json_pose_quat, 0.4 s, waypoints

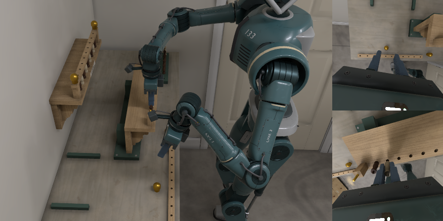R 452 62 208, 0 0 -100, 1 -100 0, 14. L 397 329 223, 35 -5 -94, -17 -99 -1, 36. Base. Camera 376 1169 1094, 1 -77 -64, -100 -3 2
{"right": {"position": [0.452, 0.062, 0.208], "rotation": [0.002, 1.000, 0.005, 0.001], "gripper": 0.014}, "left": {"position": [0.397, 0.329, 0.223], "rotation": [0.012, 0.980, -0.083, 0.178], "gripper": 0.036}, "base": [0.000, 0.000, 0.000]}

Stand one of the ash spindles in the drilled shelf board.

{"right": {"position": [0.452, 0.062, 0.196], "rotation": [0.001, 1.000, 0.005, 0.001], "gripper": 0.000}}
